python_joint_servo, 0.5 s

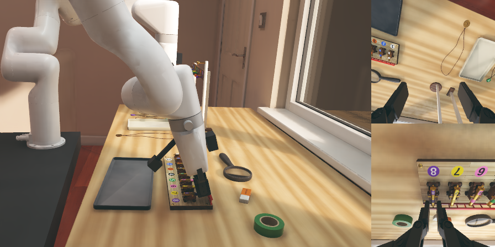R joints 66 13 -42 142 0 14 -148, 494 -162 54, 28 -3 -96, 10 100 0, 14. L joints 91 -42 -69 127 -40 75 -127, 467 274 211, 0 0 -100, -21 98 0, 89. Camera 293 -813 392, 22 94 -27, 98 -21 5
right.servo_j([1.152, 0.221, -0.730, 2.481, -0.008, 0.250, -2.585])
right.gripper.move(0.014)
left.servo_j([1.596, -0.731, -1.209, 2.209, -0.701, 1.316, -2.222])
left.gripper.move(0.089)

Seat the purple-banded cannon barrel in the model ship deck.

right.servo_j([1.222, 0.203, -0.801, 2.475, -0.002, 0.283, -2.594])
right.gripper.move(0.015)
